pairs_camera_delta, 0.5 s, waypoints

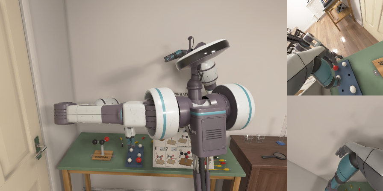R 169 -266 1459, -93 34 13, 7 -20 98, 119, tips 21 -14 152, 30 130 154, 6 130 155. L -88 331 1410, 10 82 57, -18 -55 82, 47, tips 21 -24 153, 34 -91 154, 9 -92 154. Base. Camera 926, 1 -95 -32

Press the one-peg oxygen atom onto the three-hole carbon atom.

R: position x=+0 y=+0 z=+0 thumb thumb_x=+0 thumb_y=+0 thumb_z=+0 | L: position x=+28 y=+32 z=-21 rotation rx=-11.6 ry=+26.6 rz=-3.8 grip=+1 thumb thumb_x=+0 thumb_y=+0 thumb_z=+0 | base forward=+0 left=+0 turn_left=+0.0
